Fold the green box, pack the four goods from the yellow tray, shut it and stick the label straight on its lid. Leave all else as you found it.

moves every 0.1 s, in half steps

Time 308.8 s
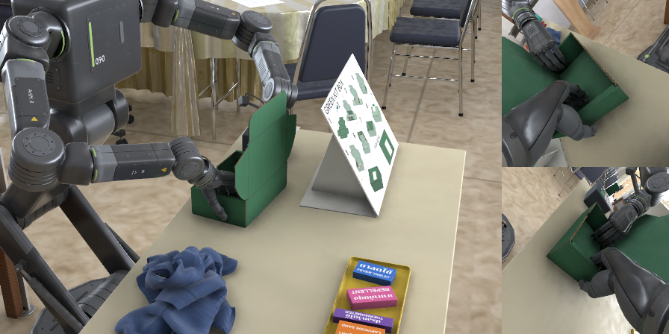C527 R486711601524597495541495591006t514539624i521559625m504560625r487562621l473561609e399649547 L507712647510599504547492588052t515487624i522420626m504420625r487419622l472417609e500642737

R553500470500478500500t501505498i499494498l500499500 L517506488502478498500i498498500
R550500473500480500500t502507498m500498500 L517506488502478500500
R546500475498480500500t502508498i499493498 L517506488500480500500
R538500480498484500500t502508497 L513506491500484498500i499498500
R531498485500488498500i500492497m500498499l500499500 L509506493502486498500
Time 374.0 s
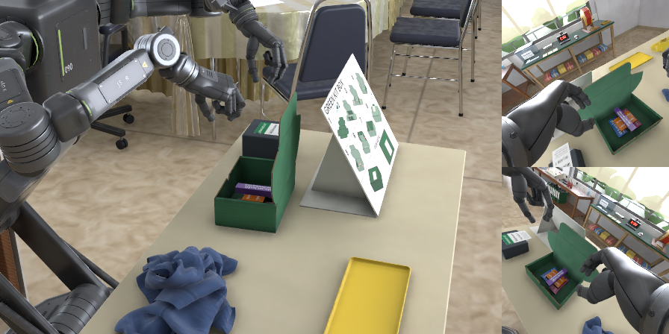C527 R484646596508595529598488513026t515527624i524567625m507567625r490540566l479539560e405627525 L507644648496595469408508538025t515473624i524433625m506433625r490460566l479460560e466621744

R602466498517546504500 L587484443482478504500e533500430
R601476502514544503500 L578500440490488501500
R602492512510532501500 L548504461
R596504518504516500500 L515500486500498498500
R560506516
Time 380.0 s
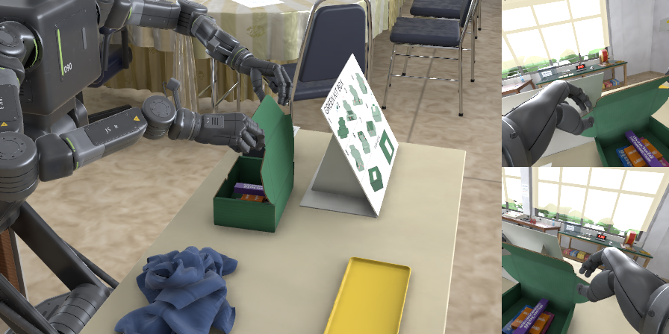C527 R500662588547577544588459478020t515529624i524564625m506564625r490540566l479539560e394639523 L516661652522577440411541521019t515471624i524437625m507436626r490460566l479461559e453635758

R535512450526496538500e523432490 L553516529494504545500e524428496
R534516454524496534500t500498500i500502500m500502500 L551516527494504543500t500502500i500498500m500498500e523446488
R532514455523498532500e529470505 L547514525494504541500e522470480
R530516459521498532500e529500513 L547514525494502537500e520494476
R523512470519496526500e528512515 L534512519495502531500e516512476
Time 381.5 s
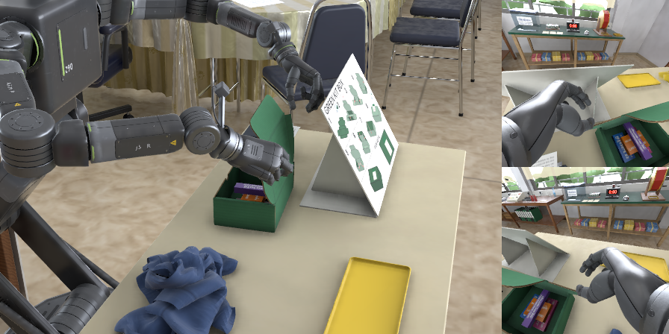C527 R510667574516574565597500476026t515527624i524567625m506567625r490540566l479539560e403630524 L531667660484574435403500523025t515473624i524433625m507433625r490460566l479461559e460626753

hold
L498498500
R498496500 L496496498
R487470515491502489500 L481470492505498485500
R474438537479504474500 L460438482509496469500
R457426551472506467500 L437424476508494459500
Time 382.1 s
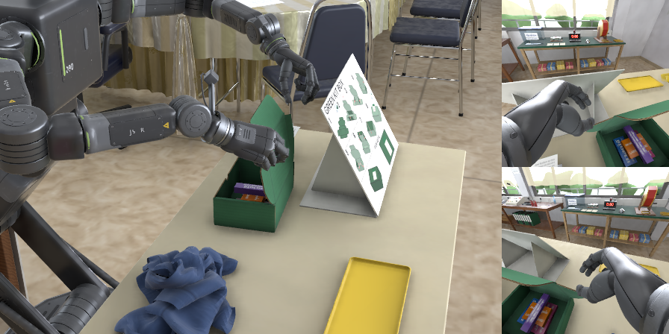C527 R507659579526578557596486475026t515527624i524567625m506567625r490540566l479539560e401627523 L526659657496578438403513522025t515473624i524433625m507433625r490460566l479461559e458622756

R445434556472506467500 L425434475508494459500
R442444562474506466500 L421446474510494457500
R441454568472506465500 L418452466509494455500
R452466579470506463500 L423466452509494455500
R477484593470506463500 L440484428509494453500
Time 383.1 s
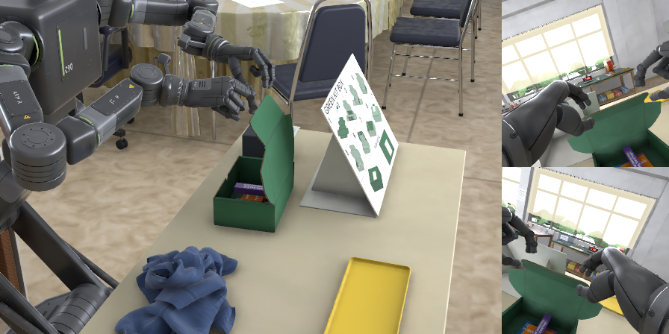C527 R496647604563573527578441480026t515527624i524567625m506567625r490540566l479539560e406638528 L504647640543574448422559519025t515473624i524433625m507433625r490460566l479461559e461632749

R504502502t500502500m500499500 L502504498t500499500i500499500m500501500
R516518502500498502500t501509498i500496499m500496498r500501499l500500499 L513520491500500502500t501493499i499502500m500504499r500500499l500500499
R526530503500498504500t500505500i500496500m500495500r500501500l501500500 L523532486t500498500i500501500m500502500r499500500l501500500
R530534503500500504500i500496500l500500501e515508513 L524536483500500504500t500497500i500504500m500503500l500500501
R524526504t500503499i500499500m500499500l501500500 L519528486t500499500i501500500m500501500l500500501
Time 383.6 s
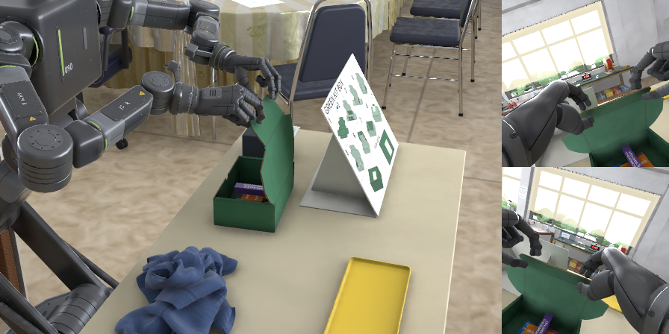C527 R501654605561575528580443481016t515532624i524563625m506562625r490541566l479539560e408640530 L509654637541575448420557519018t515469624i524435625m507436625r490460566l479461560e462635747

R510512503t502517495i499492498m500492497r500500497l500500498 L507514493t501486496i499506498m499507497r500500498l500500499
R500502502t500502500i500499500m500498500r500499500l500500499 Lt500500501i500501500m500501500r501500500l501500500
Rt500505499i500497499m500496499r500500499l500500499 Lt500497499i499502500m500502500
Rt499489503i501503501m500504502r500500502l500500501 Lt501489496i499506499m500506498r500500498l500499498
Rt499498502i500498501m500497501 Lt500499501i500502501m500503501r499500500l499500500
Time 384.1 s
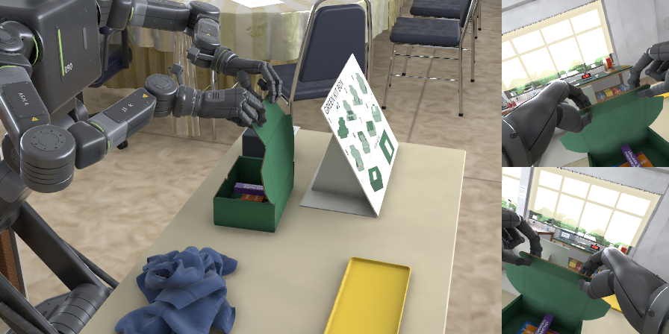C527 R502655605561575527579442481006t515539623i523559624m506559624r490540565l479539558e409641531 L509655637541575448420557519006t516461622i523439624m506441624r490460565l479461559e462636746

Rt500499502l500500501 Li501502501m500502501l500500501
Rt500504500i500496500m500495500 Lt499510502i501501501m500497501
Rt500506500i500495500m500495500 Lt500506501i500505500m500497500r500500501
Rt500505500i500495500m500495500 Lt500504500i500505500
Rt500503500i500495500m500499500 Li500505500
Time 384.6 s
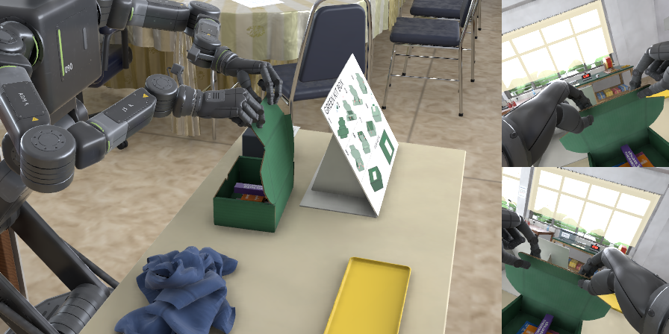C527 R502655605561575527579442481000t515539625i524554626m506554626r490540566l479539559e409641531 L510655637541575448420557519011t515468624i524444626m506439625r490460566l479461560e462636746

Rt501508498i499497499m500496498 Lt500494499i499503499m500502500
Rt503524490i498491496m499489494r500500498l500500498 Lt502478493i498509496m499509496r500500498l500500498
Rt505537480i496485492m498483490r500500497l501500497 Lt504466484i496516492m499516492r500500497
Rt506541475i496482490m498480487 Lt505467481i496518490m499516491l501500497
Rt506540476i496481490r500500497l501501497 Lt505469482i496521490r500500497
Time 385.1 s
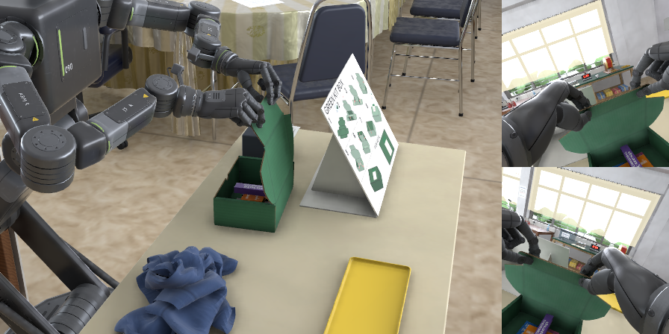C527 R502655605561575528580442481000t515542624i522554625m507554625r490540563l479539557e409641531 L510655637541575448420557519000t515458622i523446625m505446622r490460563l479461557e462636746

Rt506539477m497479488r500500497 Lm500513493r500500497l501499497
R494502501497500494500l500500498 L496502502499500494500t505470483r500500497
R488508501494500481500r500500497l500500498 L488508503496498480500i497521489r500500497l500500498
R482514502493500471500 L482514504493498471500r500499497l500500498
R480516504493500467500r500501497l500501498 L480516504491500467500
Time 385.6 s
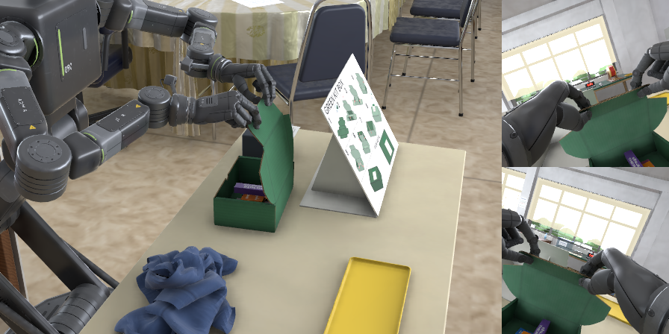C527 R500656605571566525570431484000t515542624i523554625m506553626r491540559l479540553e406646531 L508656637552566446430569516000t516458622i522446625m509446622r490460559l479460554e460641746

R482518504492500465500 L482518504492500465500r500499498l500499498e475546507
R482518504492500465500 L482518504492500465500e474544505
R484520502492500465500r499501498l500501499 L484520504492500465500e474544501
R486520501492500465500 L486520503490500465500r500499499l500499499e474544499
R492522501492500465500 L490522503492500465500e477542494
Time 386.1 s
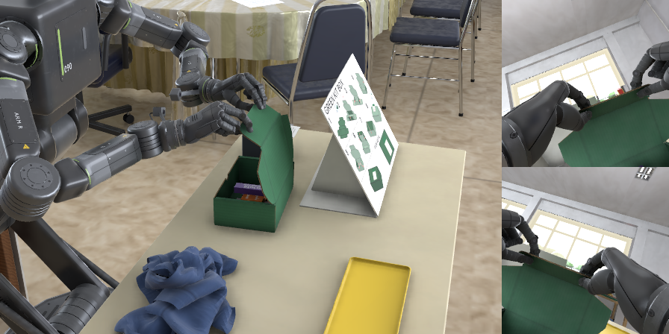C527 R497659606587544521547413489000t515542624i523554625m506553626r490542556l478541551e397659534 L504659638568544442453587511000t516458622i523446625m509446622r490459557l478459552e453653747

R496524500492500465500t505539477i496481491r500502499e486534518 L496526500492500465500e483538490
R500528498490500465500 L500530500492500465500m496513493r500499499e486534483
R502534498490500465500 L502534500492500465500e490532479
R504532498493500471500 L502534500493500473500
R504522498 L504522502497500486500
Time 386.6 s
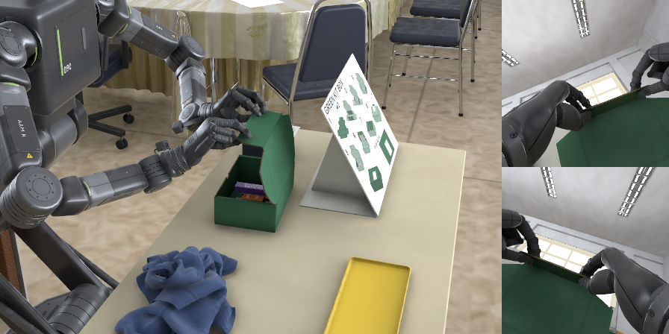C527 R496665606597516519517401496000t515542624i522554625m506554626r490543556l478541551e396666539 L504665638578515439483599504000t515458622i522446625m501445623r490457556l478458551e450661743

R504510498
L504508502
hold
Rm498478486
hold
Rt504532483i498485493m498482490 Lt503475488i497517492m504513493
R496510500t501513495i499494498m499493497 L496510504t501490496i499507497m502505498
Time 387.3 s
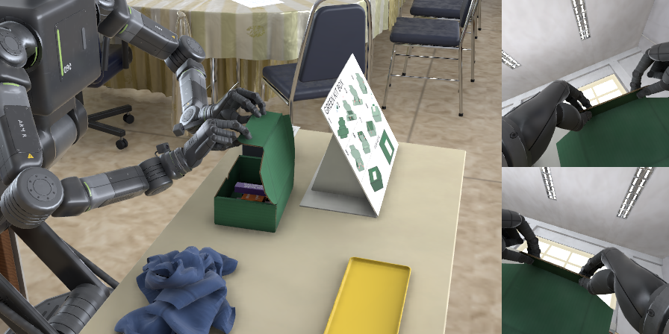C527 R496665606597515519516401496000t515542624i522553625m506554626r490543556l478541551e396667540 L504665638578515439484599504000t515458622i523447625m501445623r490457556l478458551e450662742

R490514503t500499500i499501500m499500500 L488514505t499500500i498499500m499499500
R490518505501498506500i499502500m499501500 L488518503503500508500t499500499
R496520502503498512500t500499500i500502500m500501500 L496522502503500512500t500501499i499498500m499498500
R500522502504500520500t500499500i500502500m500501500 L500524502504500520500t500501500i499498500m499499500
R502524500505500526500t500495499i500505500m500503499r500499501l500500501 L502524502507500525500t500505501i500494500m500496500r500501502l500501501
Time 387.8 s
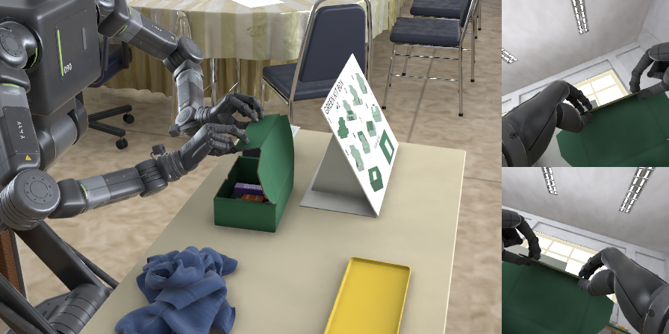C527 R494669607596522520524403494005t514538625i522556625m506560627r490543556l478541551e394667540 L502669639577522440476597505006t514462623i522443625m501438625r490457556l478458551e448663744

R504524500507500531500t501491499i500509500m500505498r500498504 L506524501507500533500t501507501i500494500m502496500r500503503l500500503
R508520497508500537500t501491499i501507500m500503497r500499503l500498505 L510522499508500537500t501508501i501495500m505497500r500502506l500501504
R514516497508500539500t501493499i501503500m500499497r500498506l500499503 L514518497508500539500t501506501m505499500r500501504e511480507
R516512496508500537500t501498499m500497497r500499505l501498504 L516512494510500537500t501501501i501500500m505499500r500500506l501502506
R512506497507500525500t500502500m500496498r500500504l501499503 L512508495507500525500t501492499i500503499m502503499r500500504l501501504
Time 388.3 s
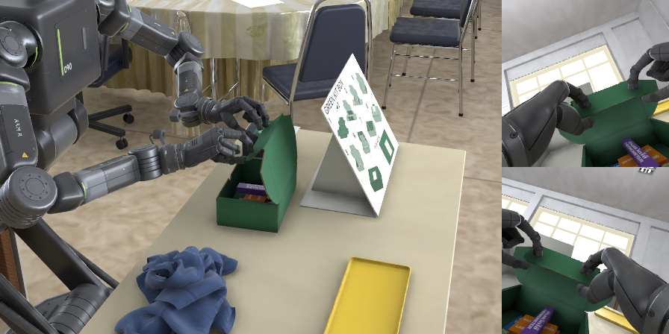C527 R496675607584549522552416488023t515527623i523564625m507566624r490540562l478540556e394665537 L504675639566549443448585512023t515472625i523437625m506430625r490460563l478460557e450659746

R504498498t500503501r500500502l501499503 L504500500t501488497i500504499m500505498r500499500l501500500
R487472491500500504500m500497500r500500502 L491474513500500504500t500489497i500504499m499506498r500500497
R472446481503500506500m500498501l500500502e488460465 L483446530501502508500t500493498i500503499m499505499r500500497
R474444466508498521500 L492442541500504524500t500495498r500500497l500500498
R488456457516494539500m499499501r500500501 L509456545502506542500t499510503i500495502m500501502r500500502l500501503
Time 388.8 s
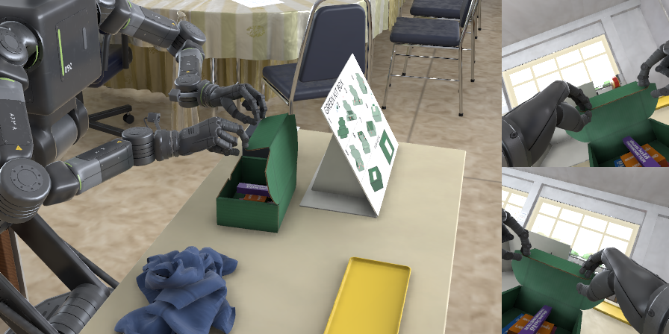C527 R493669604580555524559421486018t515530624i523564625m507563624r490541565l479539559e393656531 L502669642561555443441579514004t516459622i523442624m506436624r490460562l479460556e450651753

R497464452519490546500 L519466546503508550500r500501503l500501503
R499470450521490548500t500499500i500501500m500502501 L523468546503510552500t499511503i500494501m500499501e503402546
R511484447525492550500 L532484541499508554500i500498500r500500502l500500501e503410534
R527500445527494548500t500498500i500502500m500503500 L546498538495506555500
R535508448527494544500t500498500m500502500 L554510533493506551500t500503500i500498500m500498500
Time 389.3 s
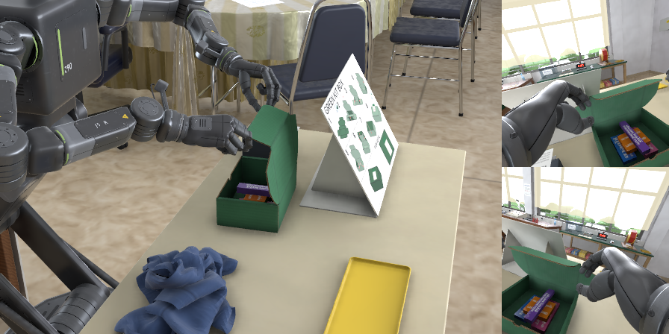C527 R494663590546577544589459479020t515529624i523565625m506564625r490541566l479539560e391633521 L509664654522577440411541520019t515470625i523436626m506436625r491460565l479461559e451629763

R535512452526496538500m500502500e521432494 L553512529494506545500e518436496
R532510457524498534500t500498500i500502500m500503500 L547512523494504541500t500503500i500497500m500497500e523430488
R526508463519498528500m500502500 L538508520495502533500e524434479
R521506470516498522500 L532508519497502528500e520450480
R519506472514498521500e521490508 L532506519497500526500e518468480
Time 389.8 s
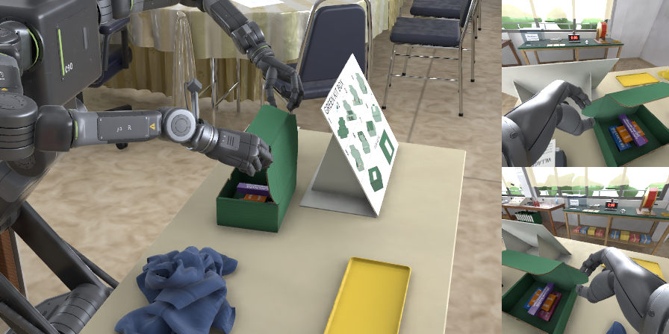C527 R501666580523576560597490477026t515527624i523567625m506567625r490541566l479539560e397619520 L520667660493576436403510523025t515473625i523433626m506433625r491460566l479461559e456614759

R518508476512498519500e519508508 L528506515496500522500e514488482
R509504487507498511500 L515500507497502512500e507498491
Le504500496
R496498500500500502500
hold
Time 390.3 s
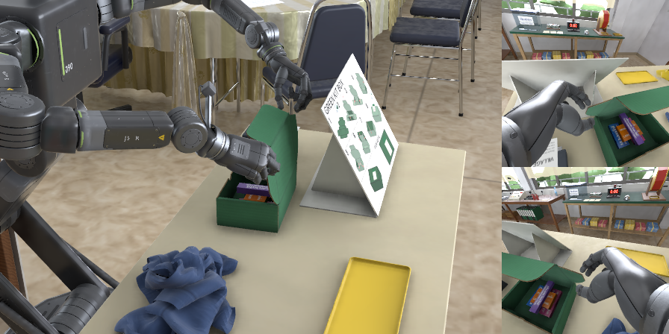C527 R503668576515575565597500478026t515527624i523567625m506567625r490541566l479539560e400620521 L524668662485574435403500523026t515473625i523433626m506432625r491460566l479461559e458612757

hold
hold
hold
R498496502
hold
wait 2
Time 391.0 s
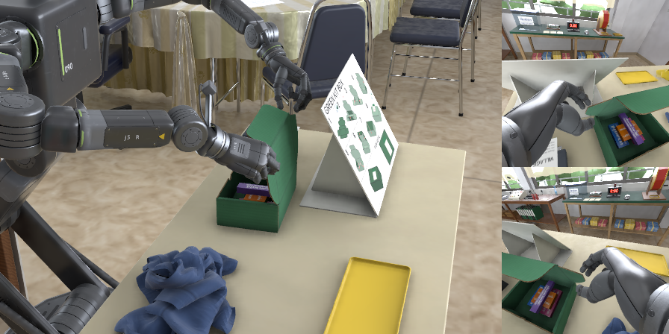C527 R503667577515575565597500477026t515527624i523567625m506567625r490541566l479539560e400620522 L523668662485574435403500523026t515473625i523433626m506432625r491460566l479461559e458612757

R510504503t500502500i500498500m500498500 L509502493t500498500i500503500m500503500
R523508506t500505499i500499500l500500499 L520508484t501494499m500502500
R525516514t500503500i500499500l501500500 L520518476t500497500
R520522516t500501500 L512522475t500498500i500502500m500501500
R512524521t500504499i500498499m500498499r500500499l500500499 L502524476500500500500t500494499i500504499m500503499r500499499l500500499
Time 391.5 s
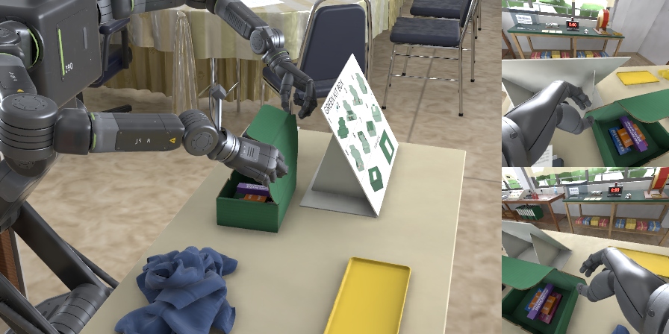C527 R508671579515575565597500478021t515530624i523566625m506565625r490541566l479539560e405622524 L527671658484574435403500523019t515470624i523436626m506435625r491460566l479461559e462614752

R506522521500502498500t500501500i500499500m500498500r500499500l499500500 L498522478t500499500i500501500m500501500r500500501l501500500
R503514514i501500500m500499500 L497514486t501495498i500503499m500502499r499500500
R501504506t500504499i500498500m500498499r500500499l500500499 Lt500502500i501500500m500501500r500500501l500500501
R498498500500500500500t500500501i500499500m500498500r500501500l501500500 L498498500500500500500t500498500i500501500
Rt500501500i500501500m500500501 Lt500495499i499503499m500502499r500499498l500500498
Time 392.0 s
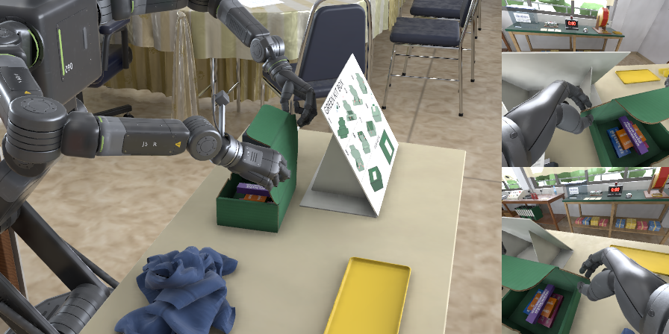C527 R510674582515575565597500477015t515533624i524564625m506562624r490540565l478539559e407624525 L527675655484574435403500523013t515466624i524438625m506437625r490460566l479461560e463615749

Rt500504499i500499500m500498500r500500499l501500500 Lt500499501i500504501m500503501r499500500l501500500
Rt500504500i500497500m500497500r500500501l500500501 Lt500499501i500503501m500503501r500500501
Rm500495500 Lt500499501i500504500m500503501r500500501l500500501
Rt500502501i500496501r500500501 Lt500496500i500507499m500505500
Rt500503500i500496500m500495500 Lt500496500i500506500m500505500
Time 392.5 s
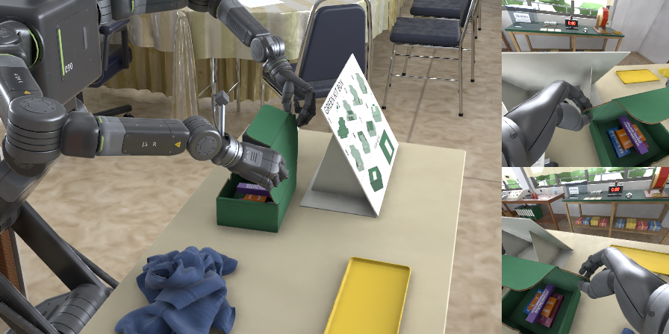C527 R510674581515575565597500477008t515536624i524561625m506558625r490540566l479539560e407624525 L527675655484574435403500523004t515462624i524445625m506442625r490460566l479461560e463615749

Rt500504500i500495500m500495500 Lt500496500i500505500m500505500
Rt500504500i500494500m500495500 Lt500501500i500499500m500505500
Rt500499500m500500499 L498498500t500496499i499503499m500502499
R498498502i500494500 Lt501490496i499505498m500503497r500500498l500500498
Rt500506498i500498499m500497499r500500499l500500499 Lt501484494i498508497m500505496r500500497l501500497
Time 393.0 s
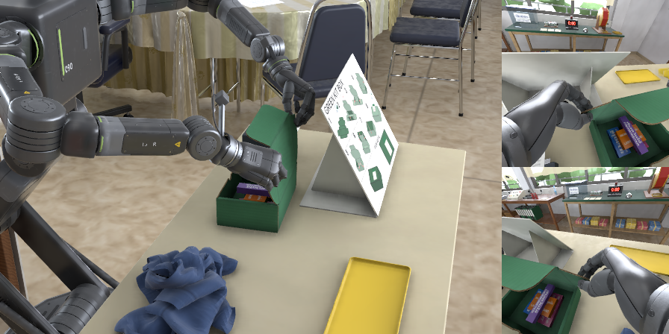C527 R510674581515575565597500477003t515537625i524554626m506556625r490540566l479539560e407624525 L527675655484574435403500523000t515462625i524448626m506446625r490460565l479461559e463615749

Rt501512497i499497498m500494498r500500497l500501498 Lr500500497
Rt501517495i498495497m500492497l501500497 Lr500500497l501499497
Rm499492497r500500497l501501497 Lt502486495r500500497
Rr500500497 Lr500500497l500500498
Rt502514495m499491496l500500498 Lr500500497l500500498
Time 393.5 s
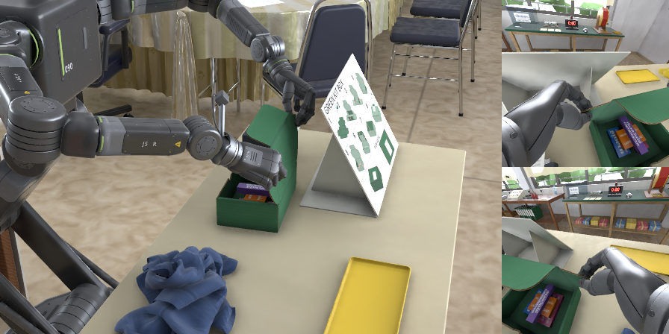C527 R510674582515575565597500477000t515540625i523553625m506555626r490540562l479540556e407624525 L527675655484574435403500523000t515460624i523448626m507446625r490460561l479460555e463615749

R498498500500502500500r500500497l500500498 L498498500500498500500
R494498503500510500500l500500498 L494498501500492500500r500499497l500499498
R490500503500516500500r500500497l500501498e491504495 L488498501500484500500e496490504
R488500505500520500500e489514495 L484500500500480500500e491516513
R487500507500526502500r499501498l500501498 L484500498500474500500r499499499l500499499e486544520
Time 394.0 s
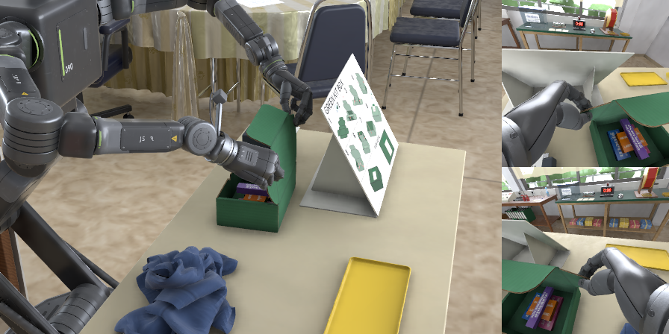C527 R509674582522575563595500468000t515540625i523553625m507555626r491540558l479540553e406624525 L526675655491574434401500514000t515460624i523448625m507445625r490459557l479459552e462615751

R485500510500534502500 L484500498500466500500e485558516
R483500512500538500500 L482498498500460500500
R483498512502540498500m499490495r500501499l500501499 L479498496500460500500m499507497r500498499l500499499
R483498514502540498500 L479498494500460500500
R484500518500540500500i500497499m499489494r500501499 L477500490500460500500
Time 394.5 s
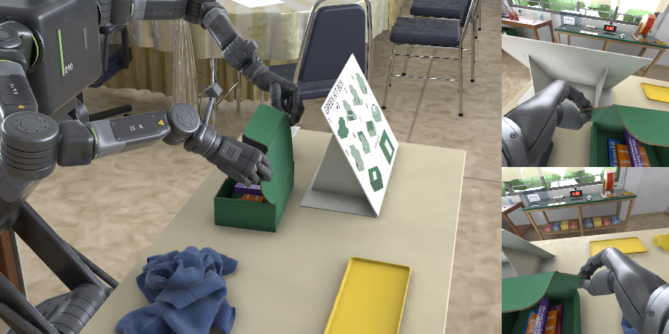C527 R506674583542574552578499438000t514541624i523552625m507556626r490542557l478542551e404632525 L523675655513575435402500480000t514460624i523449625m506444626r490457556l478458551e460627753

R482500522500540502500 L475500488498460500500
R483500526502540500500 L472500485498460500500t505488496m499510496
R483500534502540500500t505513495m498487493r500501499 L470500479500462500500e525520451
R482500540500536500500 L465500471500466502500e530516439
R485500546500530500500 L464500463500470502500
